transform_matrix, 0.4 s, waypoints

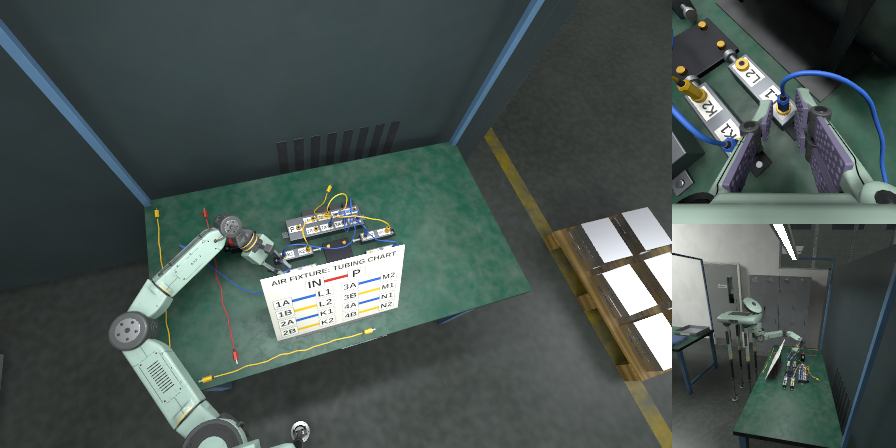R 663 -238 70, -47 -53 -70, -74 67 -1, 24. Base. Camera 294 -223 1189, 39 -19 -90, -28 -96 8
matrix: -0.479 -0.738 -0.474 0.663 -0.516 0.674 -0.529 -0.238 0.710 -0.009 -0.704 0.070; gripper: 0.024
base: 0.000 0.000 0.000

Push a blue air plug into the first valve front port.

matrix: -0.504 -0.738 -0.449 0.683 -0.527 0.674 -0.517 -0.216 0.684 -0.024 -0.729 0.119; gripper: 0.028
